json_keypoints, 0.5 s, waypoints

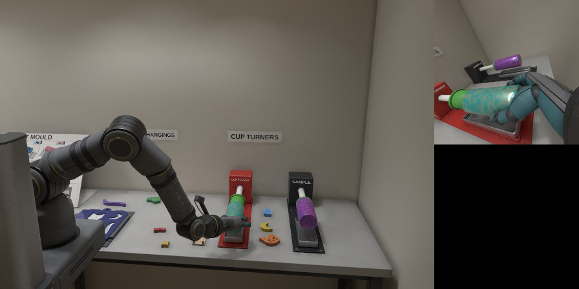R 310 -469 78, 92 1 -39, 1 -100 -1, 52, tips 13 6 105, 18 71 106, 3 70 105. Base. Camera -773 -552 613, 96 12 -25, 12 -99 -1
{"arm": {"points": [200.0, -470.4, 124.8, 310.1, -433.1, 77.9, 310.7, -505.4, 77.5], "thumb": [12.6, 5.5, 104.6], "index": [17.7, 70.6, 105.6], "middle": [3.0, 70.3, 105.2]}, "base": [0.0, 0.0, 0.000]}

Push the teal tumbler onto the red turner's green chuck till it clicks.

{"arm": {"points": [208.7, -467.9, 123.4, 319.9, -440.5, 77.4, 319.3, -498.0, 77.6], "thumb": [13.9, 20.5, 103.5], "index": [17.4, 61.7, 105.2], "middle": [3.4, 64.7, 104.4]}}
